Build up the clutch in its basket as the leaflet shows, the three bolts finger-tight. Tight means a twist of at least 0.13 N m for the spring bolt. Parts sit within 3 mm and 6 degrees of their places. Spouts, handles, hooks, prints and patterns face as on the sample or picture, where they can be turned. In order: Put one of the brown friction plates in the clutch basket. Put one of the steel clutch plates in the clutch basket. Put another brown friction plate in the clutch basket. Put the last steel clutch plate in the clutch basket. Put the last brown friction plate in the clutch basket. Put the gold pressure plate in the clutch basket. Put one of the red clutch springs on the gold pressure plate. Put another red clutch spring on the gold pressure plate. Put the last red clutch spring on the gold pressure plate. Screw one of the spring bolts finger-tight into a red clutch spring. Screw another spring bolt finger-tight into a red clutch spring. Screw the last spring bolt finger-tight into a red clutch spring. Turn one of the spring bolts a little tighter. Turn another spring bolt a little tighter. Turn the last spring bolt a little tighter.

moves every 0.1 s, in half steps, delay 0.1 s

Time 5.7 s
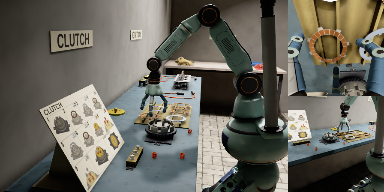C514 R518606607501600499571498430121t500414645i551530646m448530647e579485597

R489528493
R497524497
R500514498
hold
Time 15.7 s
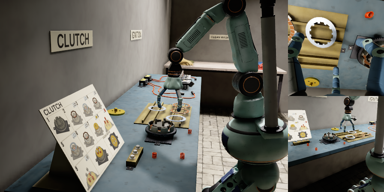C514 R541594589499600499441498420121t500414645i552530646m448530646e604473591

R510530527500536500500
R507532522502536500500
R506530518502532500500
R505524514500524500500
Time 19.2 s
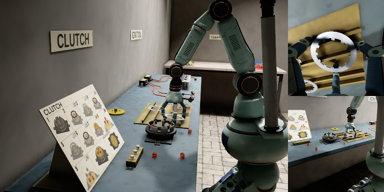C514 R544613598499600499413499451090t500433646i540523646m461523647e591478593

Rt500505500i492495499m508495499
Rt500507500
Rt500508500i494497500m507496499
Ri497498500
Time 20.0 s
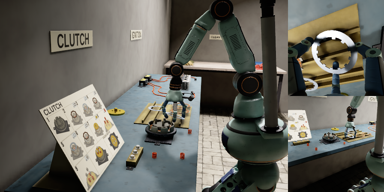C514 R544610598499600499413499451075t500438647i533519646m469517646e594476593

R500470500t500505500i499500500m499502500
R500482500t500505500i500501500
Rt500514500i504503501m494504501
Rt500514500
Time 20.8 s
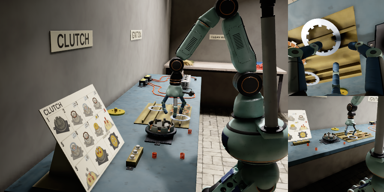C514 R544605598499600499413499451068t500452646i534519646m466520646e597475593

Rt500496500i507504500m493504500
Rt500495500i511507501m489507501
Ri510506501
hold
hold
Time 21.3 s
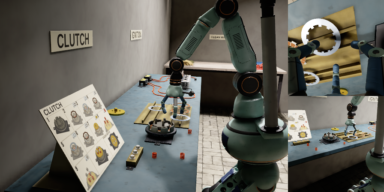C514 R544605598499600499413499451085t500448646i543525647m457525647e597475593

hold
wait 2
R510500509500514500500
R519500515500530500500
R521500515500532500500
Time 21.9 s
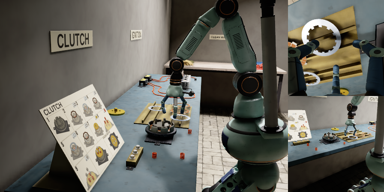C514 R545606598499600499411499454088t500447646i545526647m455526647e598475593

R519500515502528500500
R515500514502522500500
R512500509500516500500
hold
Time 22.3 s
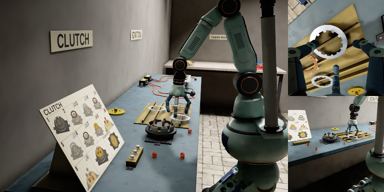C514 R549606602498600500403498474088t500447646i545526647m455526647e600474593

R501500502500504500500
hold
hold
Rt500489500
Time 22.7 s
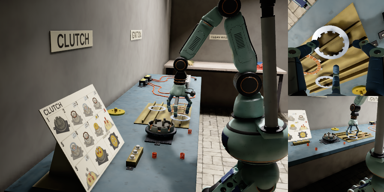C514 R550606602498600500402498479088t500447646i545526647m455526647e601474593

Rt500491502
Rt500482499
Rt500480496
Rt500479495
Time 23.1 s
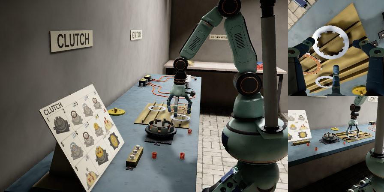C514 R550606602498600500402498478100t500429646i545526647m455526647e601474593

Rt500484496
Rt500489497
Rt500490497
Rt500491497
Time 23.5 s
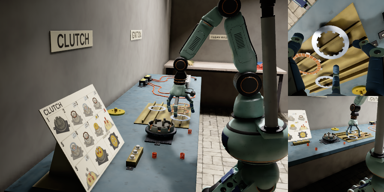C514 R550606602498600500402498478111t500413642i545526647m455526647e601474593

Rt500492497
Rt500492496
Rt500492496
Rt500507505
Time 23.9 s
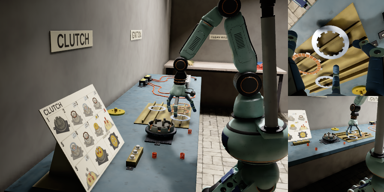C514 R550606602498600500402498478120t500401637i545526647m455526647e601474593

Rt500496498
Rt500493495
hold
hold
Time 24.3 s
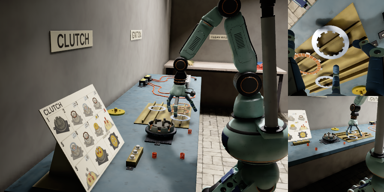C514 R550606602498600500402498478122t500397635i545526647m455526647e601474593

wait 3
Rt500501500
hold
hold
R491484510
R481470526500498500500
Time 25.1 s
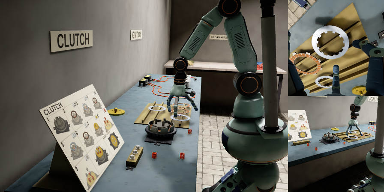C514 R550605603499600500402499478124t500395633i545526647m455526647e601474593

R465474553500494500500
R449488574500492498500
R440496587500490498500
R438498590500488500500
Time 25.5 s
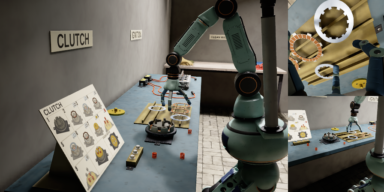C514 R539600618499600500404499473124t500395632i545526647m455526647e596476598

R439500590500490500500
R442502587502490500500
R447506578502490500500
R456514566501492502500
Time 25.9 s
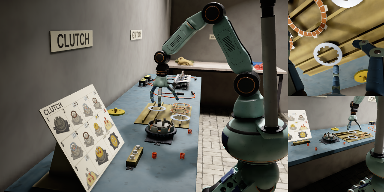C514 R528600635500600499406499466124t500395632i545526647m455526647e587481604

R469522544501494502500
R484524525502496500500
R493516511
hold
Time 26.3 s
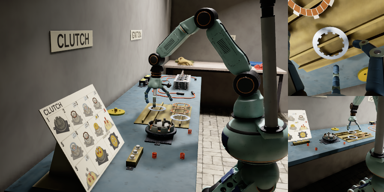C514 R522605643500600499408499462124t500395632i545526647m455526647e580487611

hold
hold
R500518500
R498534500500500502500
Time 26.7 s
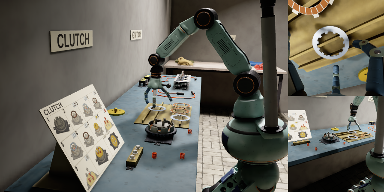C514 R522605643499600500408499462124t500395632i545526647m455526647e580487611

R498536500
R500530500
R500518498
hold
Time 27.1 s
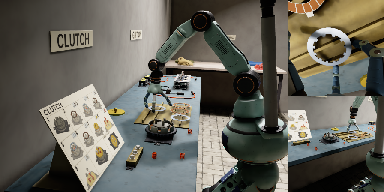C514 R522613643498600500408498462124t500395632i545526647m455526647e576490613

hold
hold
Rt500526513i491495500m508495500
Rt500538514
Rt500535512i496498500m504497500
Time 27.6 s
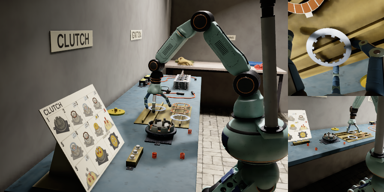C514 R522613643498600500408498462111t500407640i542524647m458525647e576490613

Rt500522504i497498500m504498500
Rt500505502i496496499m505496499
Rt500500501i494496499
Rt500502500i492495499m507495499
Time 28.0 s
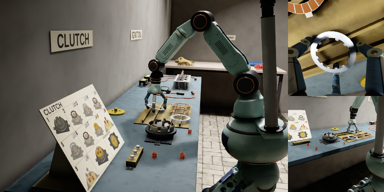C514 R522613643498600500408498462087t500432647i537522647m463521647e576490613

Rt500506499i493496499m507496499
Rt500507500i493496500
Rt500506500i494497500m507496500
Rm506496499
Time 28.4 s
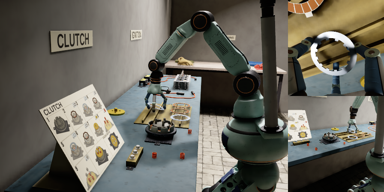C514 R521613643498600500408498462076t500435647i531518646m468519646e576490613

R502492500i498498500
R502478500
R502466500i499499500m504497499
R500464500t500505500
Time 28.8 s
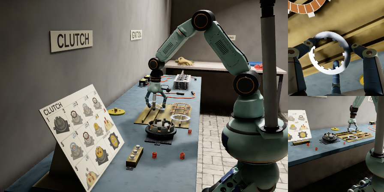C514 R522609643498600500408498462067t500439647i528516646m472516646e577490612

R500474500i505503500m495503501
hold
Rt500511500i509505501m491505501
Rt500512499i506504500
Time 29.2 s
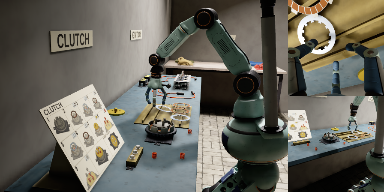C514 R522605643498600500408498462069t500444647i531518646m469518646e580487611

Rt500512499
Rt500500499i498499499m502499499
Rt500496500i499499500m502499500
Rt500494500i503502500m497502500
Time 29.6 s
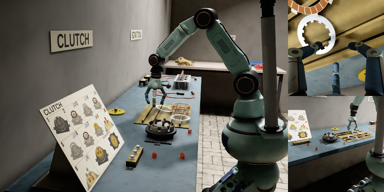C514 R522605643498600500408498462068t500454646i535520646m465520646e580487611

Rt500495501i510505501m491505501
Rt500496500i511506500m489506500
hold
hold
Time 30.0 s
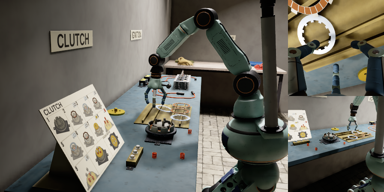C514 R522605643498600500408498462084t500448647i543525647m457525647e580487611

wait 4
Rt500498501i501501501m498501501
Rt500491502i508505502m492505502
Rt500484503i516510502m484510502
Rt500476500i521512500m479512500
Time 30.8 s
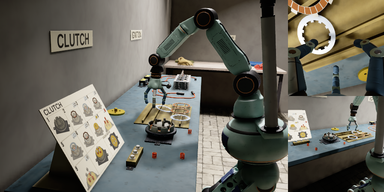C514 R522605643498600500408498462100t500442648i550529648m450529648e580487611

Rt500482499i518510498m482510498
Rt500487498i511506498m489506498
Rt500493499
Rt500497499
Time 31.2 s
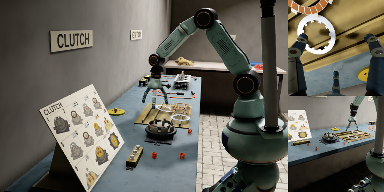C514 R522605643498600500408498462142t500419647i570540647m430540647e580487611

hold
R500494500500506502500t500513500i490494500m510494500
R500484500497518505500
R503478505496528509500t500511500i490494500m509495500
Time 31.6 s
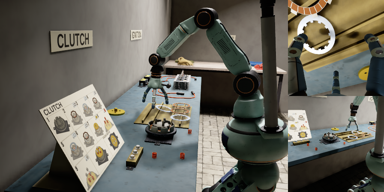C514 R522604643496600499405496468129t500427647i563536647m437536647e581486611

R507480512498532510500t500507499i491495499m509495499
R510486517498532510500t500506500i491495500m509495500
R511492521497532512500i490495500m509495500
R513500522500530510500t500506500i490494500m510494500
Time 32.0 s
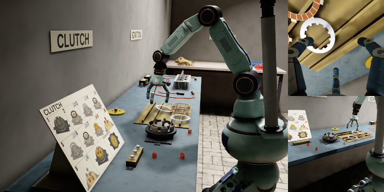C514 R523600646489599498401489489111t500435647i554531647m446531647e584484610

R512508519500530510500t500507500i490494500m510495500
R509514514500530510500t500508500i490494500m510495500
R507516512502528509500t500508500i490494498m510494499
R506514508503522507500t500508499i490494494m510494495
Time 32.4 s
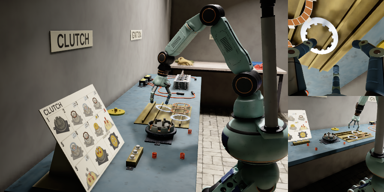C514 R525603650481598502403481514086t500444647i541524646m458525647e587483611

R505512505501518506500t500508499i490494490m510494491
R503508503501512504500t500508500i489493488m512493487
R502504500t500512495i490494491m510494490
Rt500512492i490494495m510494494
